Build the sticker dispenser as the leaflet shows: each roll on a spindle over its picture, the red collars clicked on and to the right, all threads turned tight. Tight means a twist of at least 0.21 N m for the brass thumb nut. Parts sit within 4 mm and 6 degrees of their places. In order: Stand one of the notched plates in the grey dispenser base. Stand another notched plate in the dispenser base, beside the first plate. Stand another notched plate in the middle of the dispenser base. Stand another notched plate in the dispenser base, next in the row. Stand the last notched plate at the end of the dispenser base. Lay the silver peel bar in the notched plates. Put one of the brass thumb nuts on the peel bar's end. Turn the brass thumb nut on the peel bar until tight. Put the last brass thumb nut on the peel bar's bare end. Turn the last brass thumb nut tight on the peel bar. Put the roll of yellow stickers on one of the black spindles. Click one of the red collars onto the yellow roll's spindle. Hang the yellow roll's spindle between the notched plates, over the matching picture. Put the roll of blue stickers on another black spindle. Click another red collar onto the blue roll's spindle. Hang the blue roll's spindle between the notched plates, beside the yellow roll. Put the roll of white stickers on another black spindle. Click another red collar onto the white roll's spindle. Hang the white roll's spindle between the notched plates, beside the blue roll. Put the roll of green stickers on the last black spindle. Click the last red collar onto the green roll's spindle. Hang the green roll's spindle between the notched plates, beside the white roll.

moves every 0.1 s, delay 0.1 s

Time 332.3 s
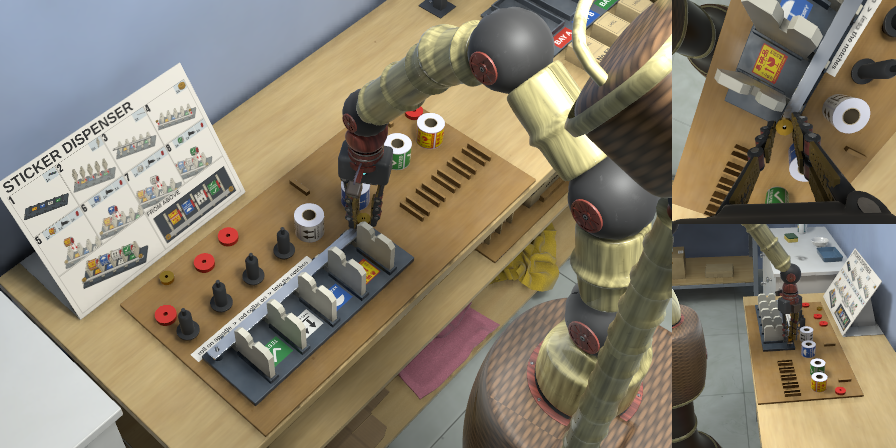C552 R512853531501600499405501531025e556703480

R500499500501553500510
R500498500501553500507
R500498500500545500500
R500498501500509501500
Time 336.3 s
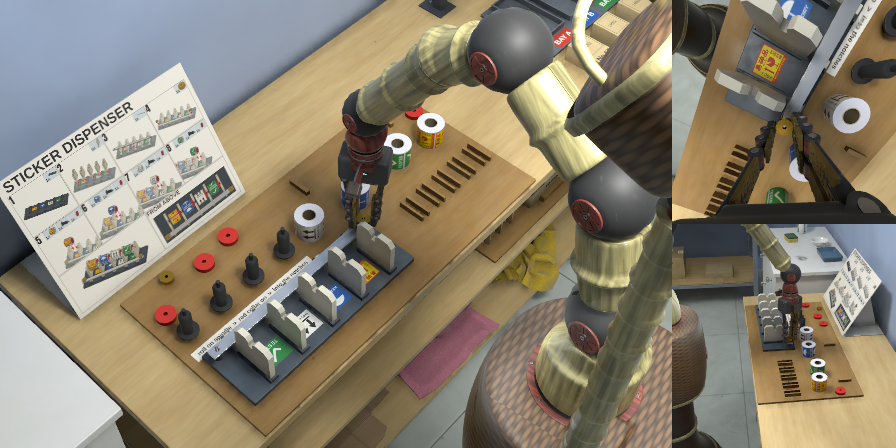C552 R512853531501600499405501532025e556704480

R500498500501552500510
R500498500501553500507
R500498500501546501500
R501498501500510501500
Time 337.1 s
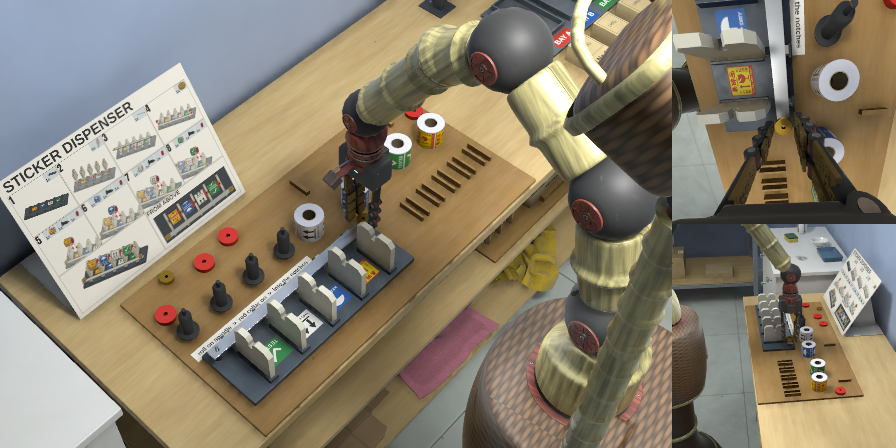C552 R512853531501600500423501563033e556704480

R501499500500448500500
R501499500500448500500
R501499499500448500488
R501498499500448500500
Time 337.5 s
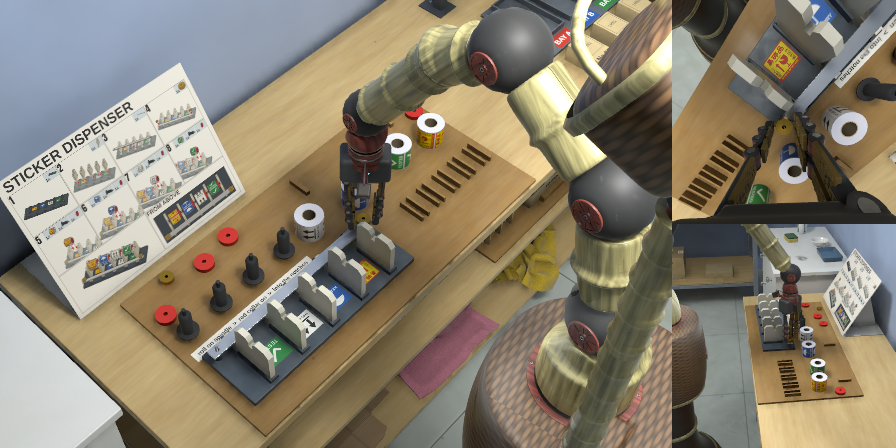C552 R512853531500600500400500491033e557704480

R501498499500451500500
R501498500500469500500
hold
hold
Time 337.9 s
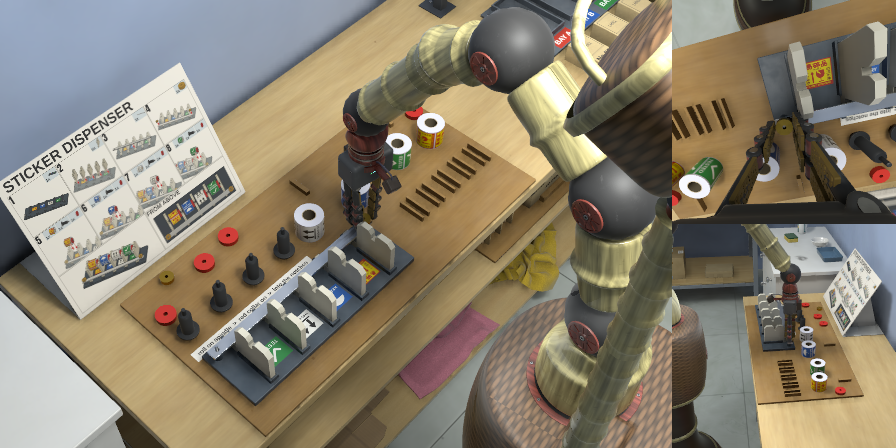C552 R512853531500600499420500440026e557703480

R500499500500500500500
hold
hold
R500499499501521500500
R500499499501543500500
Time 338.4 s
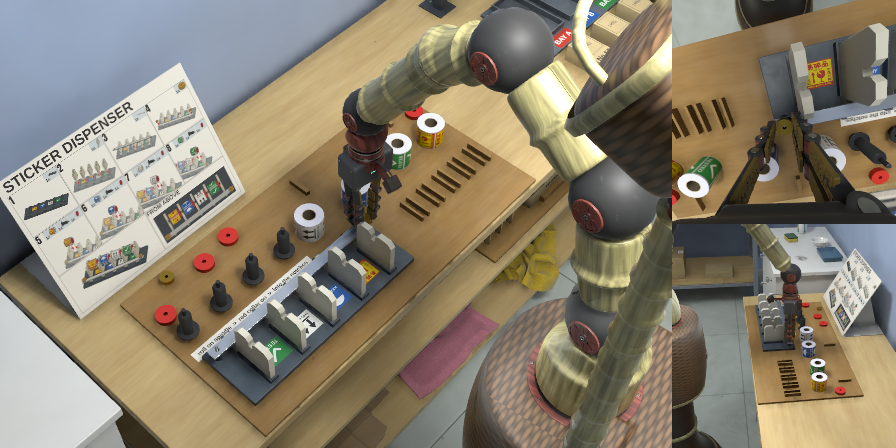C552 R512853531501600499420500440025e556704480

R500499500500552500500
R500499500500553500500
R500499500500553501500
R500499500501553501500
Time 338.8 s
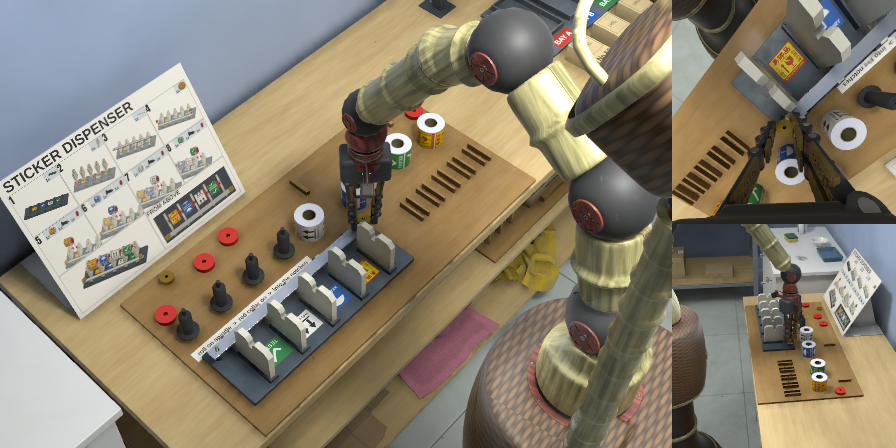C552 R512853531501600499400501503025e556704480

R500499500501553500500
R500498500501553500510
R500498500500553501507
R500498501500546501500
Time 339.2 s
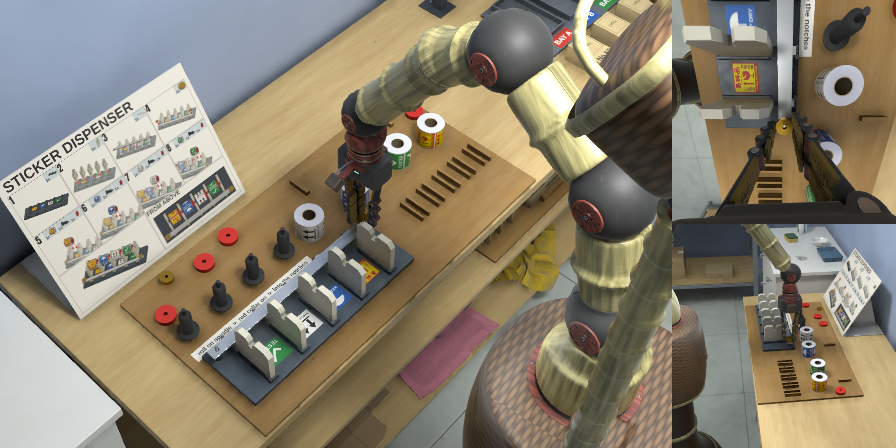C552 R512853531501600499430501572025e556704480

R501498501501510501500
R502499499501471500500
R502499498500452500500
R501499499500448500500
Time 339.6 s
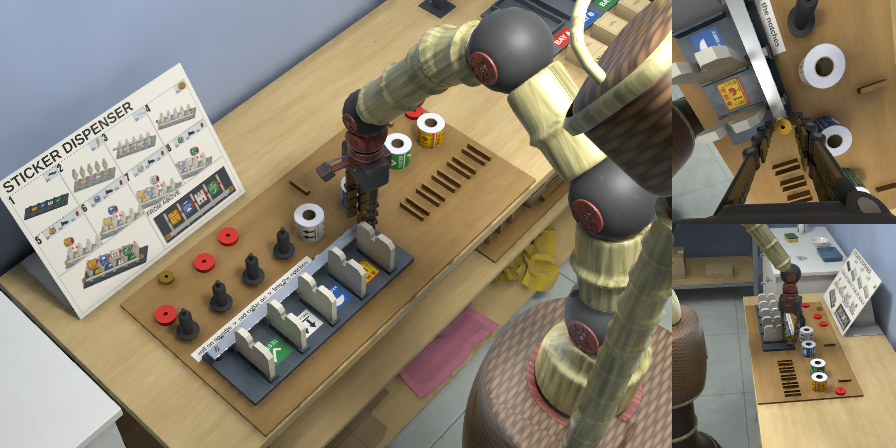C552 R512853531501600500443500582033e557703479

R501498500500448500500
R501498499500448500500
R501498499500448500500
R501499499500448500488
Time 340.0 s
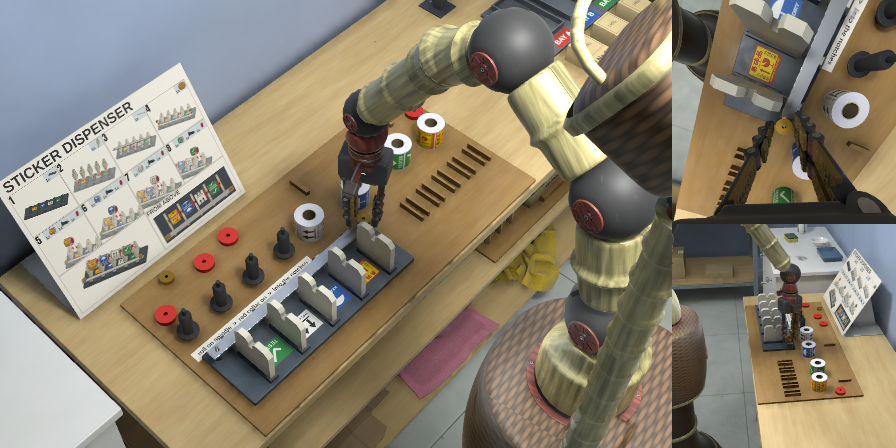C552 R512853531500600500402500520033e557703479

R501499500500448499500
R501499500500454499500
R500498500500490500500
R500498499500529501500
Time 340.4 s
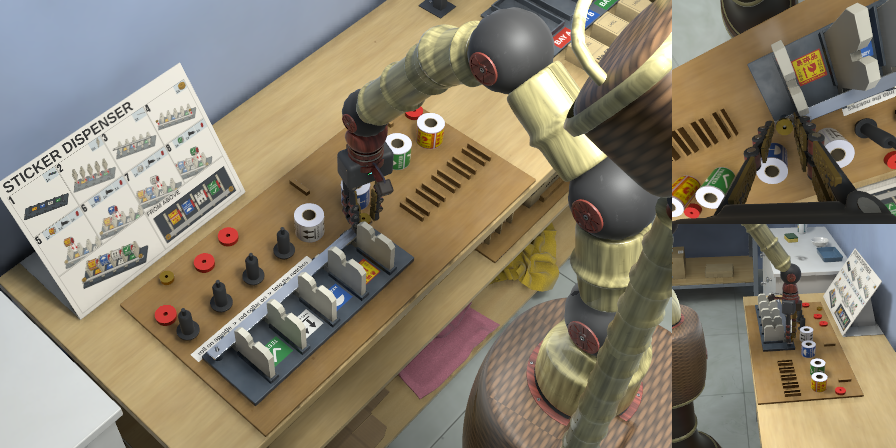C552 R512853531501600499414501450033e556704480

R501498499500549501500
R501499499500552500500
R501499500500552500500
R501499500500552500500
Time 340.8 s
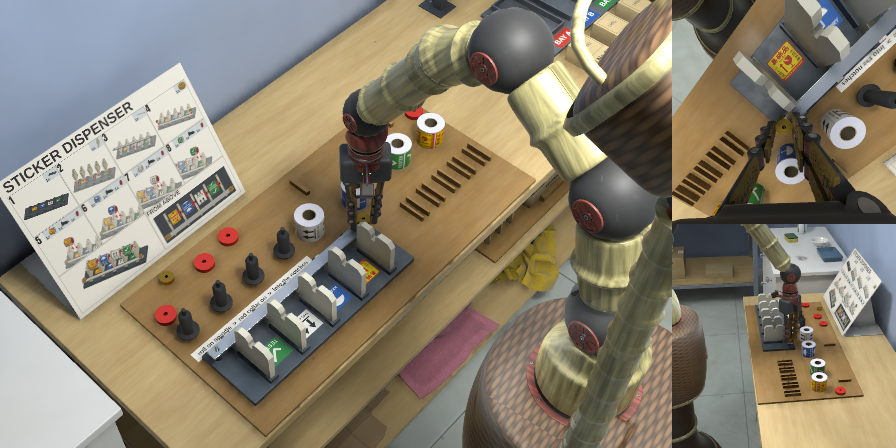C552 R512853531501600499400501504026e557704480

R501499500500552500500
R501499500500552500510
R501499500500552500508
R501498500500546500500
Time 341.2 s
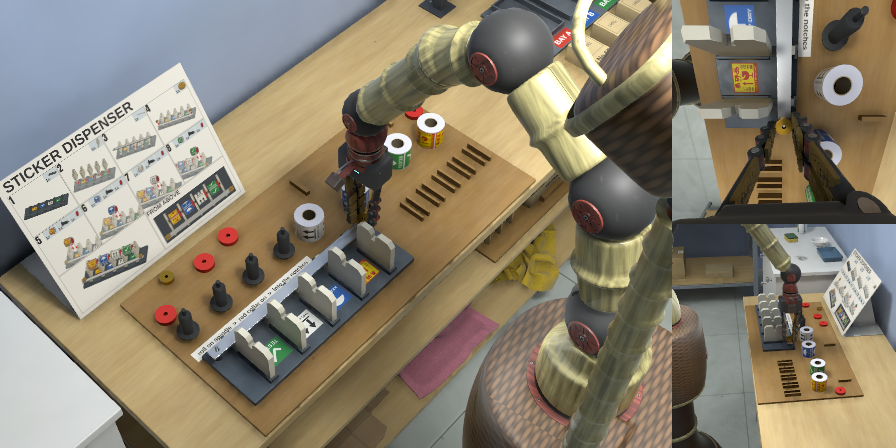C552 R512853531501600499430501572025e556704480

R501498500500510500500
R500498500500471500500
R500498500500451500500
R501498500500448500500
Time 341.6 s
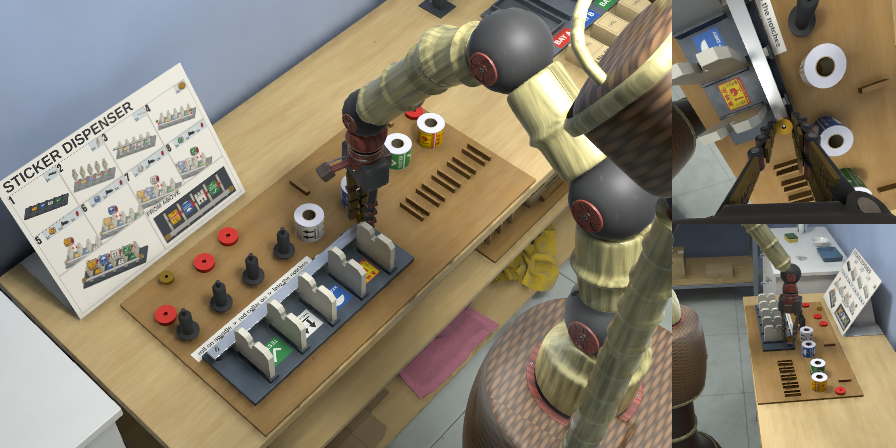C552 R512853531501600499444501583025e556704480

R501499499500447500500
R501499499500447500500
R501499499500448500500
R501498500500448500488
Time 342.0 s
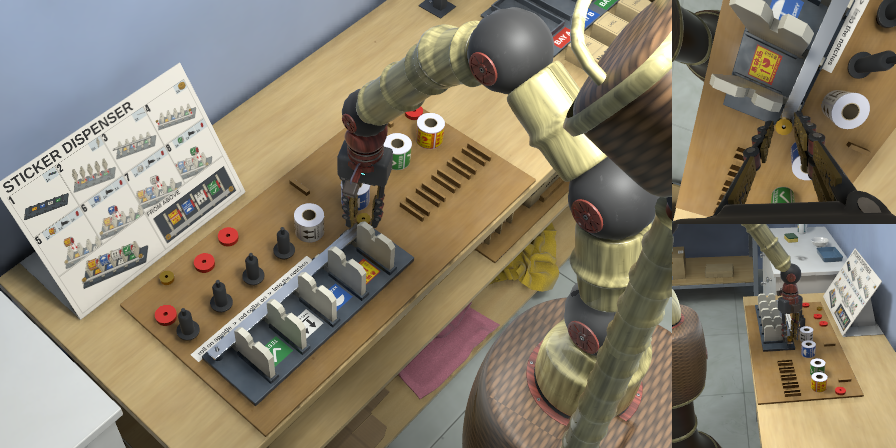C552 R512853531501600499402501520033e556704480

R501498499500448500500
R501498499500455500500
R500499500500490500500
R500499500500529500500
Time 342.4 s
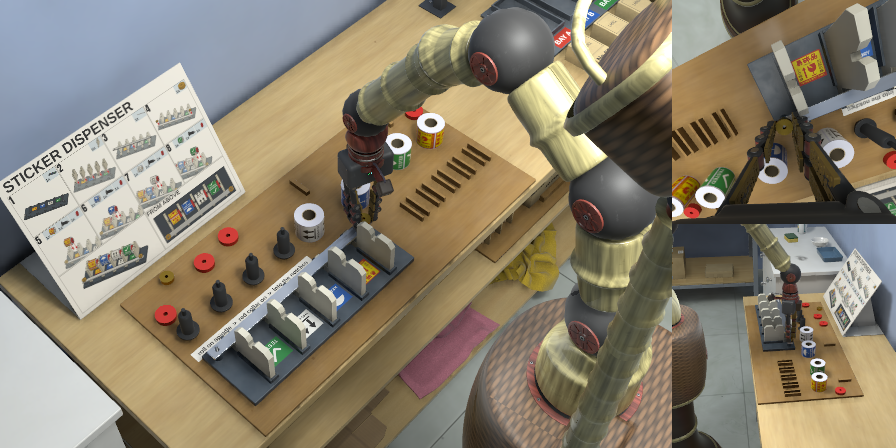C552 R512853531501600499414500450026e557704480

R500499500500549500495
R500499500500553500500
R500499500501553500500
R500498500501553500500
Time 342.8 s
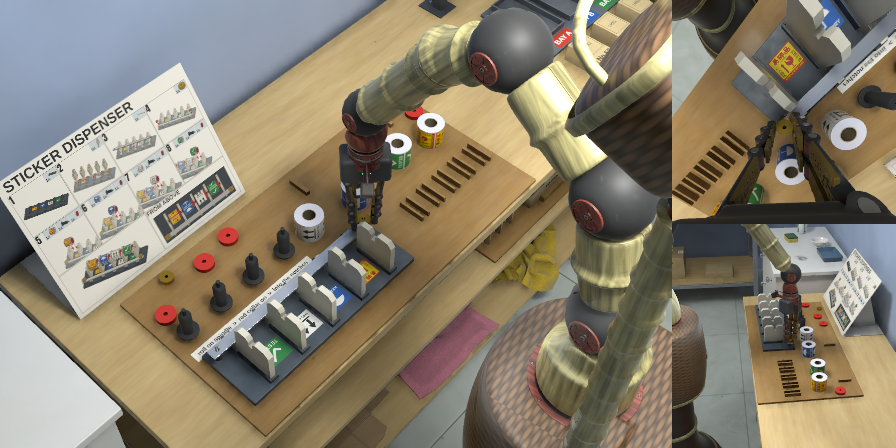C552 R512853531501600499400501503025e556704480

R500498500501553501500
R500498500500553501510
R500498500500553501507
R500498501501546500500
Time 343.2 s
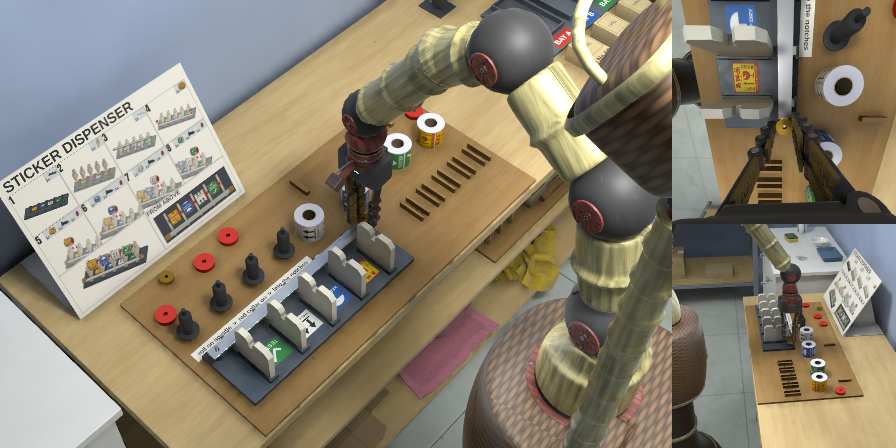C552 R512853531501600499430501571025e556704480

R500498501501511500500
R501499499500472500500
R502499498500452500500
R502498499500448501500
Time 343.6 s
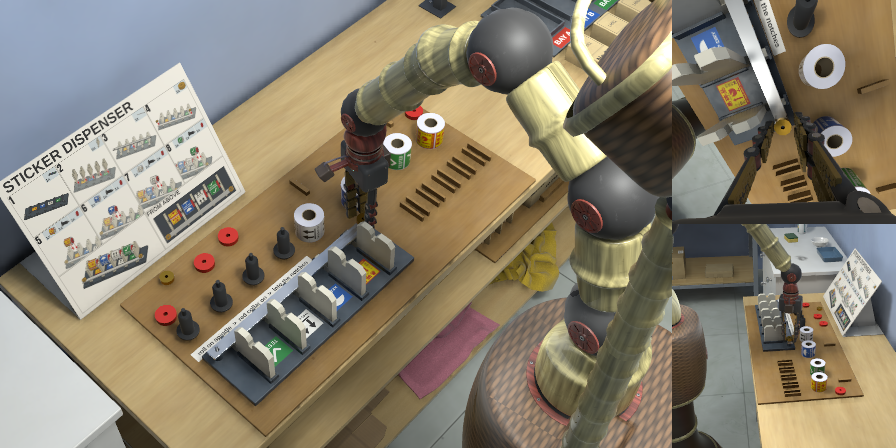C552 R512853531501600499444501583033e556704480

R501498500500447501500
R501499500500447500500
R501499500500448499500
R501498499500448500488
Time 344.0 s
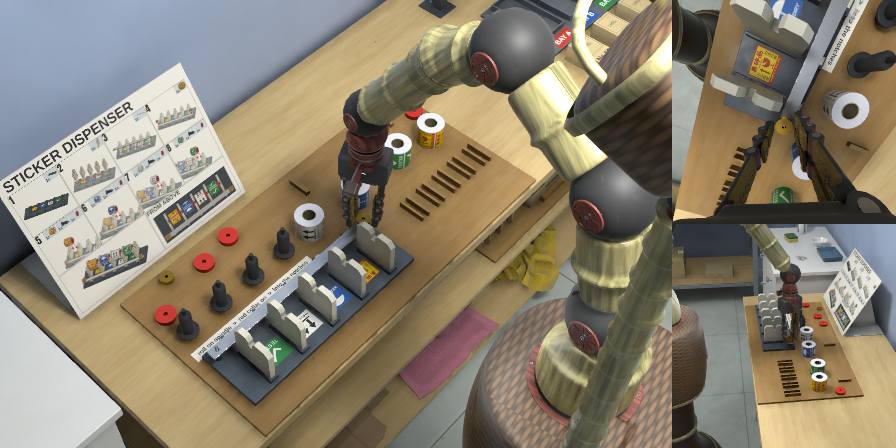C552 R512853531500600500402500520033e557704480

R500498499500448500500
R501498499500451500500
R501499500500469500500
R501499500
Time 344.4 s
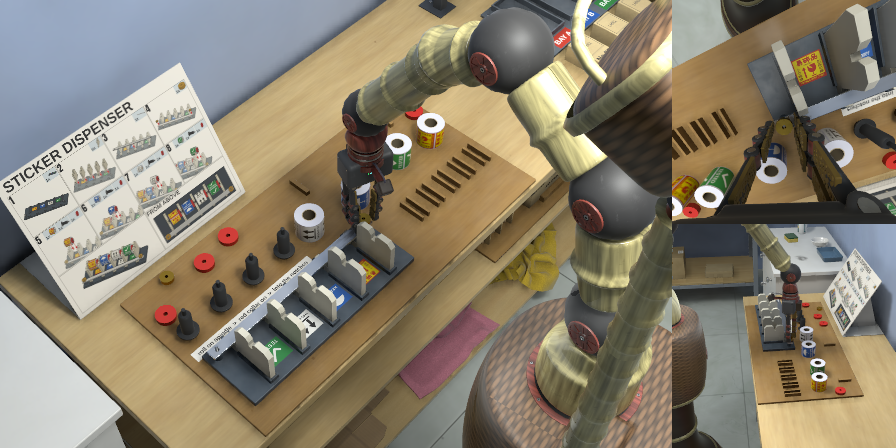C552 R512853531501600499415500448033e557704480

hold
R501498499500500500500
hold
hold
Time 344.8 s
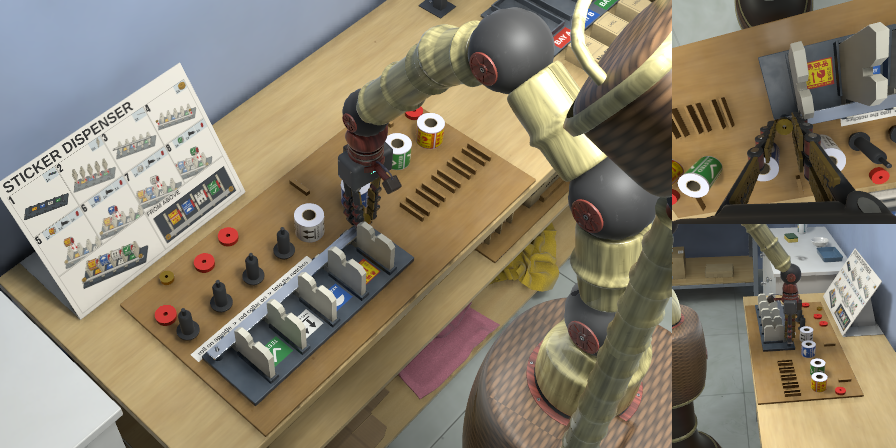C552 R512853531501600499420500440026e557704480

R501498499500521500500
R501498499500543500500
R501498499500552500500
R500498499500552500500
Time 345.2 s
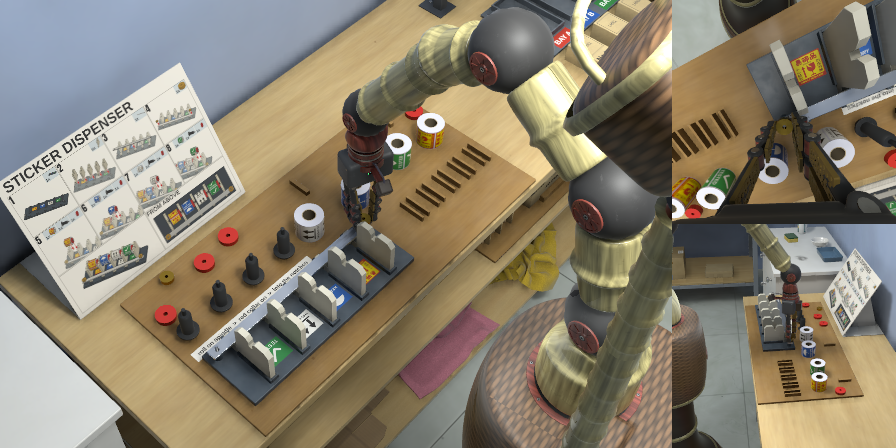C552 R512853531501600499406500466025e557704480

R500498500500552500500
R500498500500552500500
R500498500500552500500
R500498500501552500510
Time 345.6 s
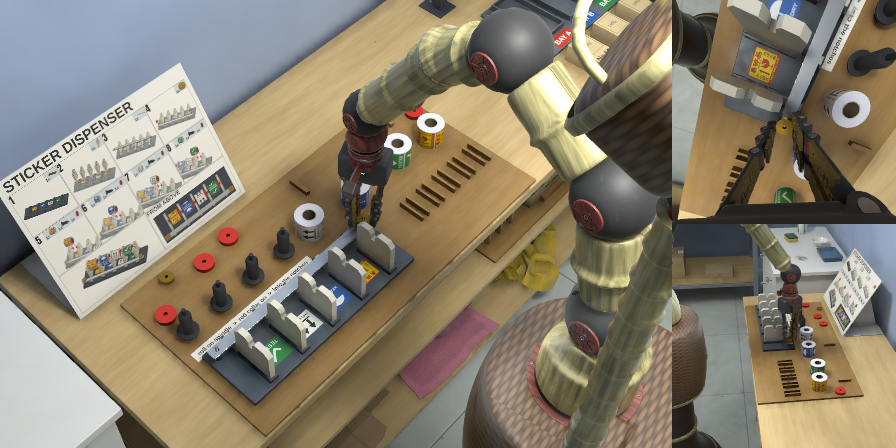C552 R512853531501600499409501541025e556704480

R500498500501552500508
R500498500500546500500
R500498500500510501500
R501499500500471500500
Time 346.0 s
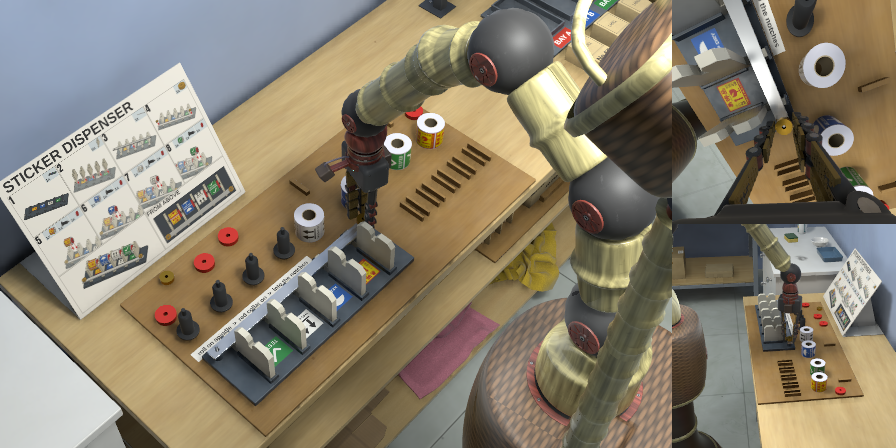C552 R512853531501600499459501591032e556704480

R502499499500451500500
R501498499500448500500
R501498499500448500500
R501498500500448500500
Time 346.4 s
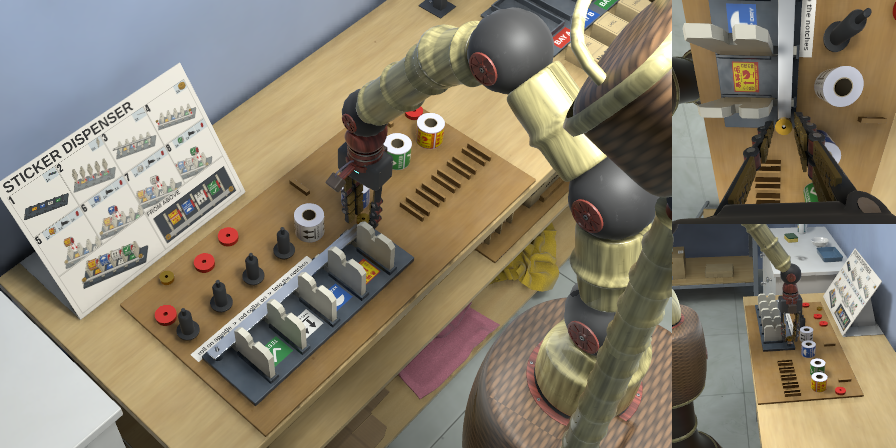C552 R512853531501600499417501556033e556704480

R501499500500447500500
R501499500500447500488
R501499499500448500500
R501498499500455500500
